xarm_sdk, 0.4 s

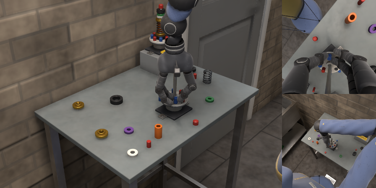R 538 79 79, -1 -10 -99, 79 61 -7, 10, tips 0 -13 175, 15 22 178, -15 15 176. Camera -57 929 686, 57 -65 -50, -75 -66 -1
arm.set_servo_cartesian([538.1, 79.2, 79.2, -176.0, 4.5, 127.9])
arm.set_gripper_position(54)
arm.move_thumb(0.0, -13.4, 175.5)
arm.move_index(15.2, 22.3, 177.9)
arm.move_middle(-15.2, 15.1, 175.8)

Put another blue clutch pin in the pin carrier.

arm.set_servo_cartesian([538.0, 79.4, 74.4, -176.0, 4.6, 128.3])
arm.set_gripper_position(0)
arm.move_thumb(0.0, -10.5, 174.3)
arm.move_index(15.2, 22.6, 178.0)
arm.move_middle(-15.2, 10.2, 173.9)
